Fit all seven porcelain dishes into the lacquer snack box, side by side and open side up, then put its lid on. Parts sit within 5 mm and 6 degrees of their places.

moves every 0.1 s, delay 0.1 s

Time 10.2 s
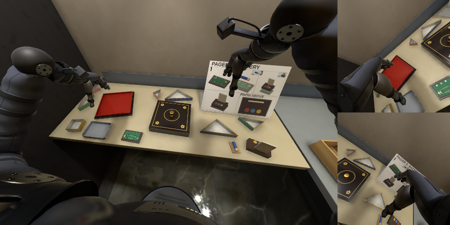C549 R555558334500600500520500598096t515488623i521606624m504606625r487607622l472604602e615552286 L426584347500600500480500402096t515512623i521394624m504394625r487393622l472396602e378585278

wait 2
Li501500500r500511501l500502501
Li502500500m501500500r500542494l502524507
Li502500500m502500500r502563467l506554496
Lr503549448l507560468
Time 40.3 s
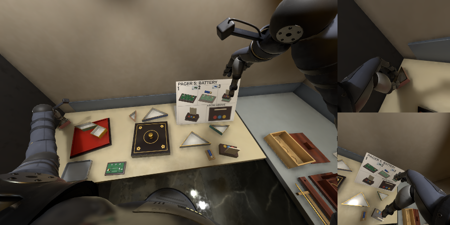C549 R555559334500600500520500598096t515488623i521606624m504606625r487607622l472604602e615553286 L322652366487599509583516447014t515468624i524439626m506438625r490460566l479460559e393605281

hold
hold
hold
L501508500
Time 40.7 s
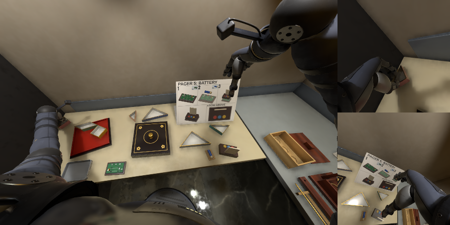C549 R555559334500600500520500598096t515488623i521606624m504606625r487607622l472604602e615553286 L321655366486599509584517449014t515468624i524439626m506438625r490460566l479460559e394604283

L502514500500499500500
L501515500
L500514500t500496500i500505500m500504500
L500511499i500506500
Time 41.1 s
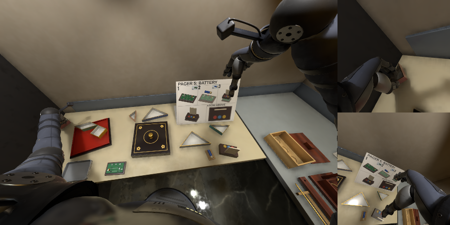C549 R555559334500600500520500598096t515488623i521606624m504606625r487607622l472604602e615553286 L321660366486599508585517449014t515468624i524439626m506438625r490460566l479460559e395604284

L501508500t500496500i500506500m500505500
L500505500t500496500i500507499m500505500
L499502500t500496500m500505500
L498500501t500496500m500505500
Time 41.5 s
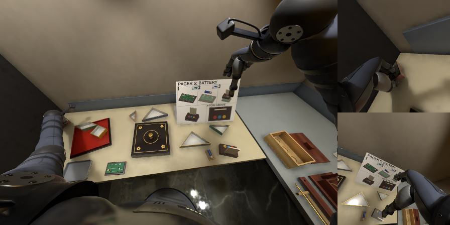C549 R555559334500600500520500598096t515488623i521606624m504606625r487607622l472604602e615553286 L321664366486599508585517449002t515463624i524447626m506445625r490460566l479460559e395604286

Lt500496498i499502499m500501499
L500500500t501488495i498505498m499503497r500500498l500500498
Lt502482492i497508496m499507495r500500497
L500499500t503482493i497509496m499508496r500500497l500500497
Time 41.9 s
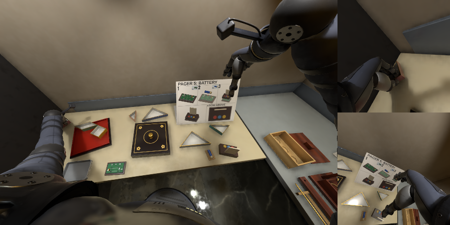C549 R555559334500600500520500598096t515488623i521606624m504606625r487607622l472604602e615553286 L321664366486599508585517449000t515461624i524448625m506446625r490460565l479460558e395604286

L500492500r500500497
L501484499501501500500r500500497l501499498
L504474498501505500500r500500497l501499498
L508467495500511500500r500500497l500499498
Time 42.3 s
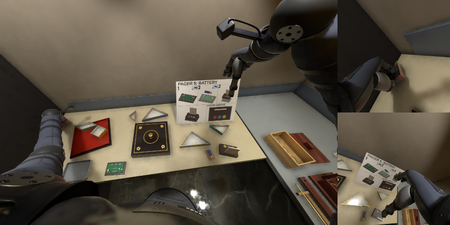C549 R555559334500600500520500598096t515488623i521606624m504606625r487607622l472604602e615553286 L321661366486599509584517449000t515460623i523448625m505447624r490460561l479460556e395604284

L518467491500519500500
L529473487500526500500t502483493r500499497l500500498
L534482484500529500500
L536489483500529499500l500499498
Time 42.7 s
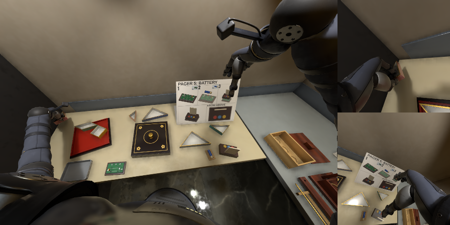C549 R555559334500600500520500598096t515488623i521606624m504606625r487607622l472604602e615553286 L331646362489598513563518425000t514460623i523448625m505447624r490459558l479459553e389608264

L537493483500529499500
L537496484500529499500r499498499l500499499
L536499484500529499500
L536501483500529499500
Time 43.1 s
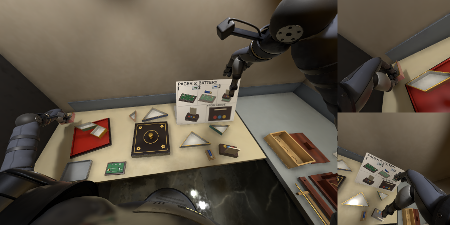C549 R555559334500600500520500598096t515488623i521606624m504606625r487607622l472604602e615553286 L347644355495599516525517405000t514460623i523448625m505447625r490458556l478458551e385606249

L536503483500529499500
L534505485500529499500
L530508487500526500500
L524512489500523500500
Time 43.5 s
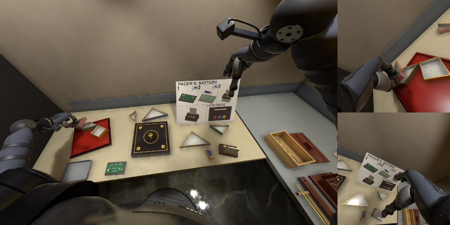C549 R555559334500600500520500598096t515488623i521606624m504606625r487607622l472604602e615553286 L361645348502599517488517402000t514460623i523448625m505447625r490457556l478458551e385606244

L516514493500517499500
L508513497500510499500
L503508499
L501502499499501499500
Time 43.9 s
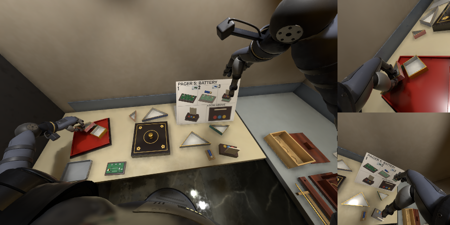C549 R555559334500600500520500598096t515488623i521606624m504606625r487607622l472604602e615553286 L369651345506599516462517409000t514460623i523448625m505447625r490457556l478458551e386607244

hold
L500500500500500500500
L500500500
hold
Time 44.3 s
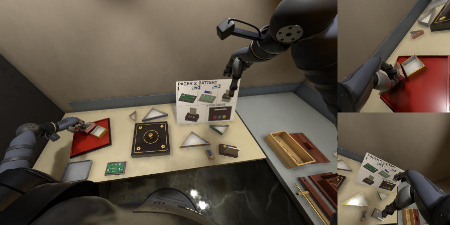C549 R555559334500600500520500598096t515488623i521606624m504606625r487607622l472604602e615553286 L369651345507599515462517409000t514460623i523448625m505447625r490457556l478458551e385606245

L501501500503499501500
L501504499505498502500
L501506499t502484494
L501507500
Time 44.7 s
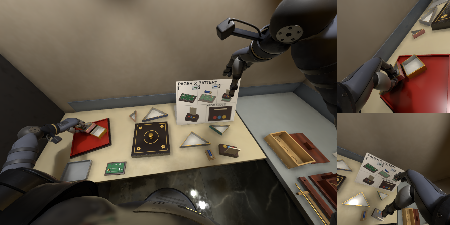C549 R555559334500600500520500598096t515488623i521606624m504606625r487607622l472604602e615553286 L369653345505598520463520409000t514460623i523448625m505447625r490457556l478458551e387609243

L500508500
L500507500
L502504502
L504502503
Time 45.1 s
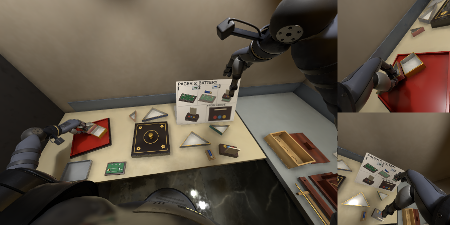C549 R555559334500600500520500598096t515488623i521606624m504606625r487607622l472604602e615553286 L370656345505598520463520409000t514460623i523448625m505447625r490457556l478458551e388610243

L503503502
L501504501
L500505500
L500506500
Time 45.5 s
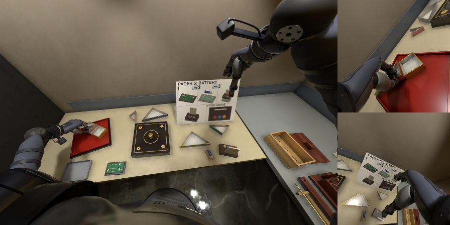C549 R555559334500600500520500598096t515488623i521606624m504606625r487607622l472604602e615553286 L370658346505598520463520409000t514460623i523448625m505447625r490457556l478458551e389610244

L501506500
L501505500
L500504500
L500504500t501488495i499507497m500506497
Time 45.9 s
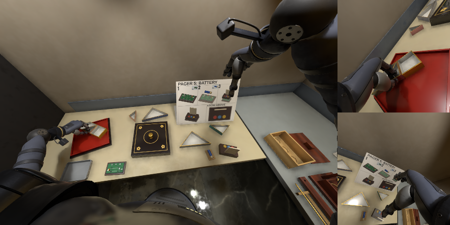C549 R555559334500600500520500598096t515488623i521606624m504606625r487607622l472604602e615553286 L371660346505598520463520409000t514460623i523448625m505447625r490457556l478458551e390611245

Lt500496499i500502499m500502499
L500500500t500501500i500499500m500499500
Lt500502500i500498500m500498500
Lt500503500i500497500m500497500
Lt500504500i500496500m500496500
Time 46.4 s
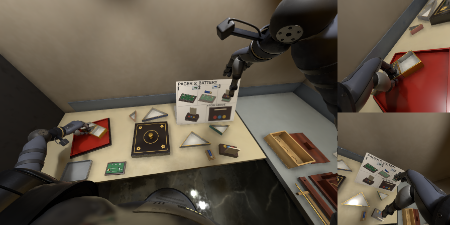C549 R555559334500600500520500598096t515488623i521606624m504606625r487607622l472604602e615553286 L371661346505598520463520409002t514462624i523446625m506445625r490457556l478458551e390611245

Lt501505500i500494500m500495500r500500503l501502503
Li500495500m500496500r500501504l500501503
L500499500m501497500r500502507l501502505
L500492500t500501501m501497501r500501504l500501503
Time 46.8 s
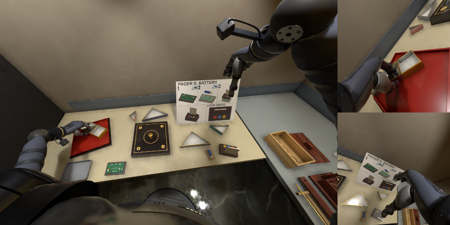C549 R555559334500600500520500598096t515488623i521606624m504606625r487607622l472604602e615553286 L371661346505598520463520409013t515468624i523440625m506440625r490458559l478459554e390611245

L501482500r500499503l500500503
L511474504500500502500i500499500m500499500r500500502l500500502
L524471509499501503500r500500502
L536475514498502504500m500501500
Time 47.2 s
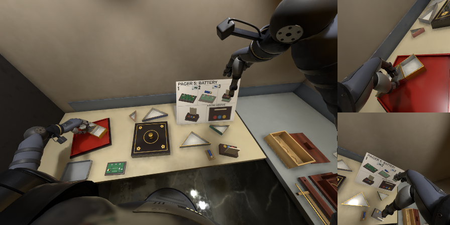C549 R555559334500600500520500598096t515488623i521606624m504606625r487607622l472604602e615553286 L374652347503598519463519409015t515468625i523439625m506438625r490459564l478460558e388609243

L543482517497502505500r500500501l501500501
L547487519498501505500r500501501
L547490519498501505500
L547493519498502505500l500501501
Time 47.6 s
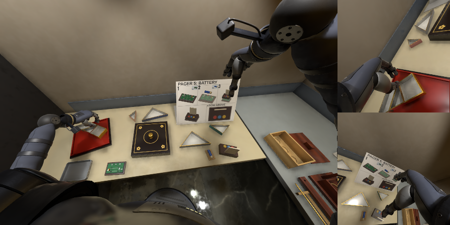C549 R555559334500600500520500598096t515488623i521606624m504606625r487607622l472604602e615553286 L390645354497599516460514409015t515468625i523438625m506438625r490459565l479460559e386608247

L548494520498502505500
L548495520497502506500
L547497520497502507500
L547498521498502507500e521511537
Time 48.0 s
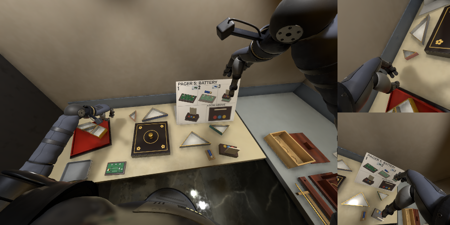C549 R555559334500600500520500598096t515488623i521606624m504606625r487607622l472604602e615553286 L414642363487598512456505410015t515468625i523438625m506438625r490460566l478461560e390610263

L547499522498502507500
L547500523498502507500
L547501523498502507500
L546503523498503506500
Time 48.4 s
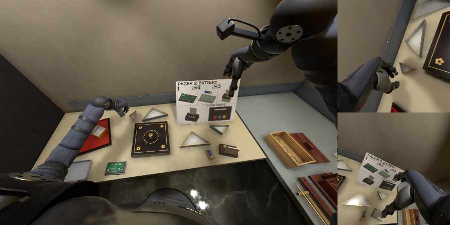C549 R555559334500600500520500598096t515488623i521606624m504606625r487607622l472604602e615553286 L432642372477597509454497411015t515468625i523438625m506438625r490460566l478461560e399613276

L546504523498503506500
L546505523498502506500
L545506524499502506500
L544508524499502506500
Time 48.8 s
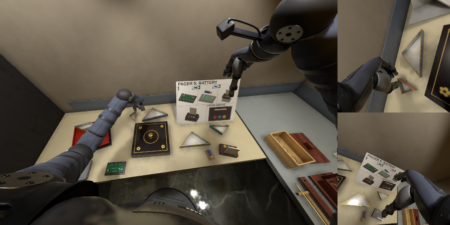C549 R555559334500600500520500598096t515488623i521606624m504606625r487607622l472604602e615553286 L454644383467594506451488414015t515468625i523438625m506438625r490460566l478461560e420614296

L544510523499501505500
L543514522499501505500
L540518521499502505500
L529519516500502503500
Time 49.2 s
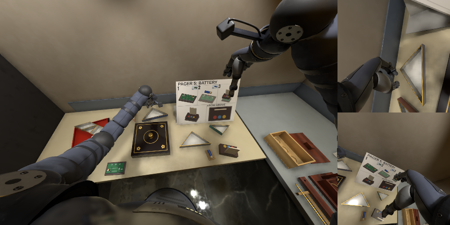C549 R555559334500600500520500598096t515488623i521606624m504606625r487607622l472604602e615553286 L473649394459591504451482415015t515468625i523438625m506438625r490460566l478461560e440610307

L516519509501501502500
L506513503
hold
L500501499500500499500
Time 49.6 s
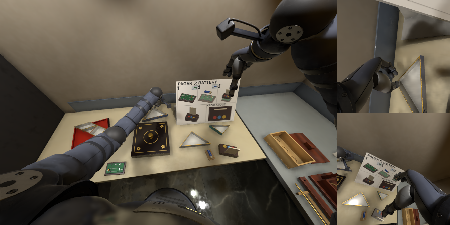C549 R555559334500600500520500598096t515488623i521606624m504606625r487607622l472604602e615553286 L480656397456590505450480416015t515468625i523438625m506438625r490460566l478461560e445609308

hold
L500501500
L500506499
L501512498
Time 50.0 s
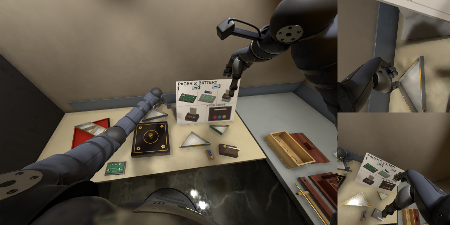C549 R555559334500600500520500598096t515488623i521606624m504606625r487607622l472604602e615553286 L480656397457590505450481416015t515468625i523438625m506438625r490460566l478461560e445610308

L501515499
L501514500t500496500i500501501m500503500
L500512500t500494500i500504501m500505500
L500509500t500494500i500505500m500505500
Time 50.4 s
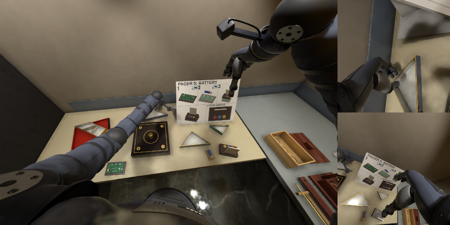C549 R555559334500600500520500598096t515488623i521606624m504606625r487607622l472604602e615553286 L480662397457590505450481416012t515466625i523438626m506440625r490460566l478461560e446610307

L500505499t500494500i500507500m500505500
L500503499500500499500t500494500i500506500m500505500
Li500507500m500505500
Lt501491497i499505498m500503498l500500499
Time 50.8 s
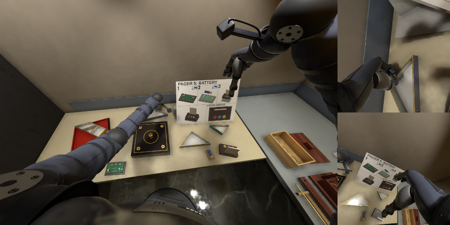C549 R555559334500600500520500598096t515488623i521606624m504606625r487607622l472604602e615553286 L480664397457590505450481416001t515461625i524444626m507446626r490460566l478461560e447611307

Lt502481492i498508496m499506496r500500497l501500497
Lt504472486i497512493m499510493
L500500500t504474487r500500497l501499497
L500494500t503474488i497514494r500500497l501499497
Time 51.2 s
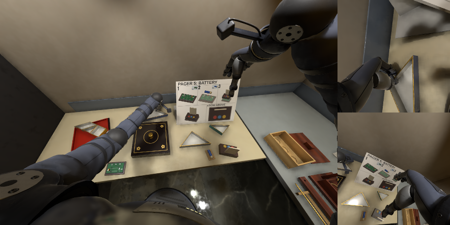C549 R555559334500600500520500598096t515488623i521606624m504606625r487607622l472604602e615553286 L480665397457590505450481416000t515459624i524445625m507447624r490460563l479461557e447611307

L500486500m498511495
L495475497500504500500r500500497l500500498
L489467493500508500500
L478468486500511500500i496513495r500499497l500500498
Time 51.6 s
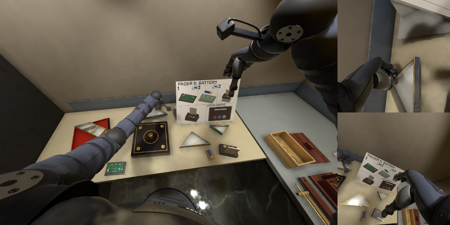C549 R555559334500600500520500598096t515488623i521606624m504606625r487607622l472604602e615553286 L479657396458590507446481418000t515459624i525446625m507447625r490460560l479460554e441611306

L466472479499514500500
L459479475499517501500
L457485474499517501500t503473488r500499499l500499499
L456490473499516500500
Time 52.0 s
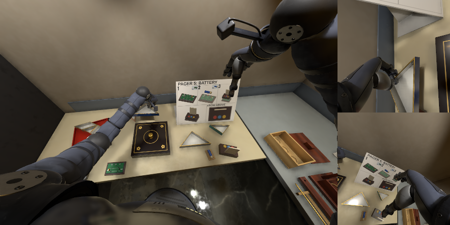C549 R555559334500600500520500598096t515488623i521606624m504606625r487607622l472604602e615553286 L464646387460590517429481432000t515460624i525446626m507447625r490459557l479460552e420612298

L455492473499516500500
L454494472499516500500r500499499l500499499
L454495472499516500500
L454496473500516500500
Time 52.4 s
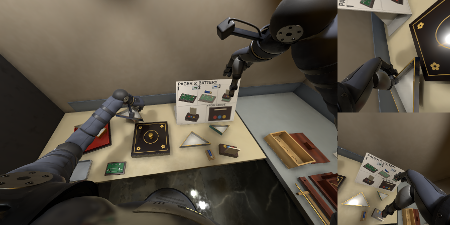C549 R555559334500600500520500598096t515488623i521606624m504606625r487607622l472604602e615553286 L445643375465590525415481451000t515459624i525446626m507447625r490458556l478459551e398607285

L454497473500516500500
L454498472499516500500
L454498473499515500500
L455499473500515500500e472470470
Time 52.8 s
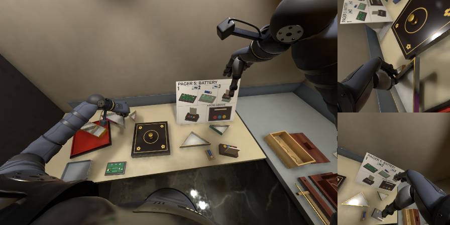C549 R555559334500600500520500598096t515488623i521606624m504606625r487607622l472604602e615553286 L425643363472590533406481473000t515459624i525446626m507447625r490458556l478458551e380594271

L455500473500516500500e478473471
L455500473499516501500e484477474
L454500474499515501500
L454502473499516500500
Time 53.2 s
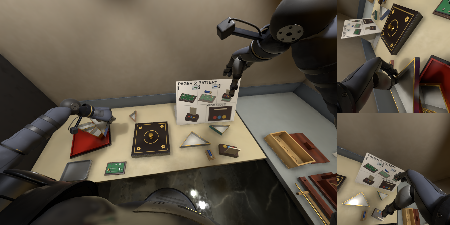C549 R555559334500600500520500598096t515488623i521606624m504606625r487607622l472604602e615553286 L408643353480590539402481494000t515459624i525446626m507447625r490458556l478458551e374586261

L454504473499516500500
L454506473500516501500
L455507473500517501500
L459510476499516501500
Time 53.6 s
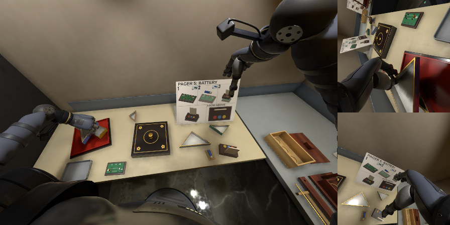C549 R555559334500600500520500598096t515488623i521606624m504606625r487607622l472604602e615553286 L385644340492590543404481522000t515459624i525446626m507447625r490458556l478458551e372584251

L464513479499515501500
L475515486499512501500i496514494m499510495r499499499
L487515492499507501500
L494510496499503501500
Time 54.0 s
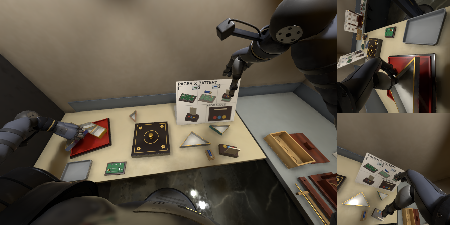C549 R555559334500600500520500598096t515488623i521606624m504606625r487607622l472604602e615553286 L373649333501590544410481540000t515459625i525446626m507447625r490458556l478458551e372584252

hold
L500500500500500501500
hold
hold
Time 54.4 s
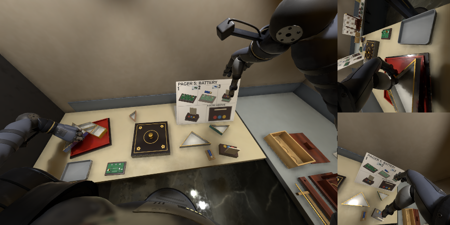C549 R555559334500600500520500598096t515488623i521606624m504606625r487607622l472604602e615553286 L372652332501590543411481542000t515460625i526447625m507447625r490457556l478458551e372585253

L501499500500498500500
L502499500501495500500
L502500499502493500500
L502500499502493499500
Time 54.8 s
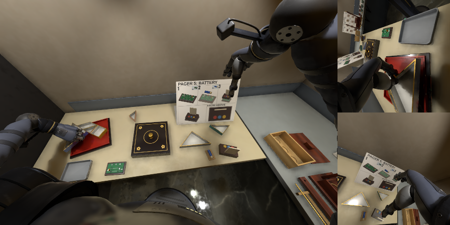C549 R555559334500600500520500598096t515488623i521606624m504606625r487607622l472604602e615553286 L372652332499590544409481538000t515460625i526447625m507447625r490457556l478458551e373586250

L501503499
L501506500t504473488
L501507501
L500506500e500501501
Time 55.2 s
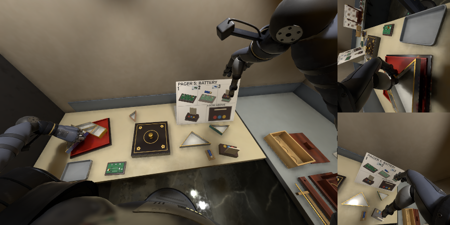C549 R555559334500600500520500598096t515488623i521606624m504606625r487607622l472604602e615553286 L373654332498589545408481533000t515460625i526447625m507447625r490457556l478458551e373588250

L500504501e499499502
L502502503e499499505
L502502503
L501504501
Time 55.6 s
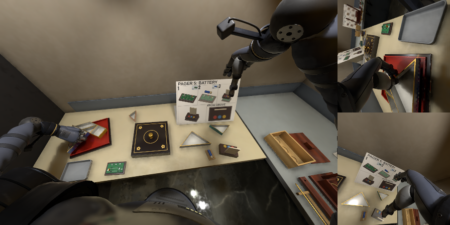C549 R555558334500600500520500598096t515488623i521606624m504606625r487607622l472604602e615552286 L373656333498589545407481533000t516460625i526447625m507447625r490457556l478458551e373587251

L500505500
L500505500t504472487
L499505500
L498505499
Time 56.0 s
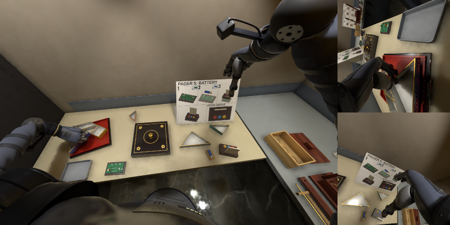C549 R555559334500600500520500598096t515488623i521606624m504606625r487607622l472604602e615553286 L373659333498589545408481533000t516460625i526447625m507447625r490457556l478458551e374589252

L499504499
L500504500t504476490i495512495m498508496
Lt501490496i498505498m499503498
Lt500501500i501500500m501500500
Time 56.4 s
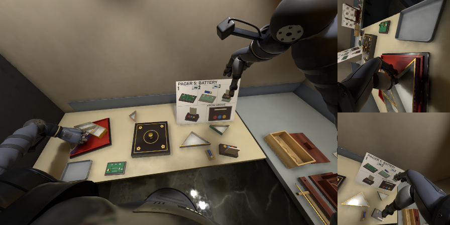C549 R555559334500600500520500598096t515488623i521606624m504606625r487607622l472604602e615553286 L372661333498589545407481533000t515460625i524446626m507447625r490457556l478458551e374590252

Lt500502500i501498500m501498500
Lt500502500i501497500m501497500
Lt500503500i500496500m500496500
Lt500506500i499494500m500493500r500501504l500501503
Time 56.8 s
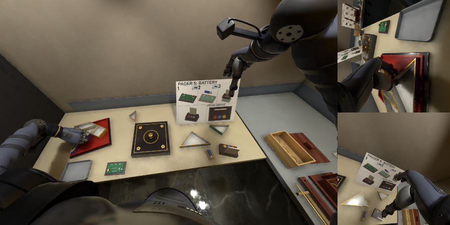C549 R555559334500600500520500598096t515488623i521606624m504606625r487607622l472604602e615553286 L372660333498589545408481533003t515463625i526444626m508445625r490457556l478458551e374590252

Lm499495501r500501503
Lm499497500r500502506l501502506
Li499499500m499499500r500501504
L500494500r500500504l500500503
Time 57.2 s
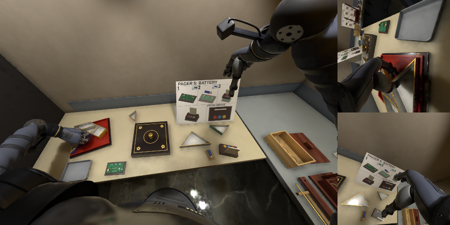C549 R555559334500600500520500598096t515488623i521606624m504606625r487607622l472604602e615553286 L372660333498589545408481533014t515468625i525438626m507439625r490459560l478460555e374590252

L500484500r500500502l500500502
L506474504498498500500r500500502
L515466510496496499500r500500502
L525468519494494498500r500500502l501500501e494483514
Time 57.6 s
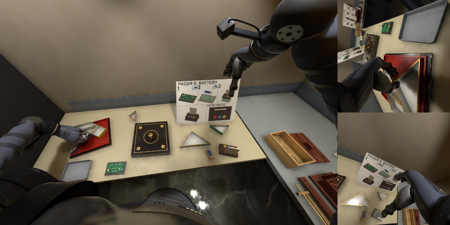C549 R555558334500600500520500598096t515488623i521606624m504606625r487607622l472604602e615553286 L374652335497590543407482531015t515468625i524438626m507438625r490459564l478461558e372585252

L534478527492493498500
L539486530492493498500r500501501
L540491531493492498500
L540495531493492497500
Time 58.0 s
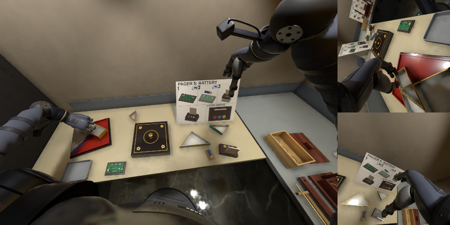C549 R555559334500600500520500598096t515488623i521606624m504606625r487607622l472604602e615553286 L389643345495595532404487523015t515468625i524438626m507438625r490460566l479461559e372581264

L541497531493493497500
L542498532493493497500
L542499532493493496500
L542501532494493496500
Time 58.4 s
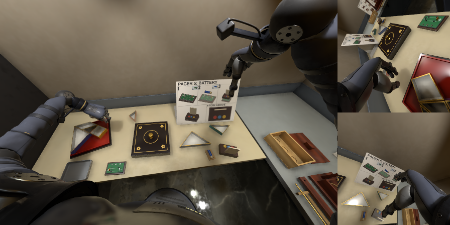C549 R555559334500600500520500598096t515488623i521606624m504606625r487607622l472604602e615553286 L405642357496597522401493514015t515468625i524438626m507438625r490460566l479461559e379588277

L542502531494493497500
L541504530493493497500
L540507530493492496500
L538512530494492496500
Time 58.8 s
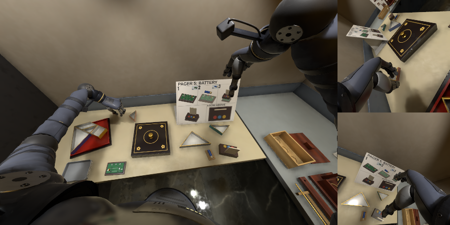C549 R555559334500600500520500598096t515488623i521606624m504606625r487607622l472604602e615553286 L426644372500600509400500502015t515468625i524438626m507438625r490460566l479461559e397596297

L535519527494493496500
L526522520496494496500
L514522510498496498500
L504516503
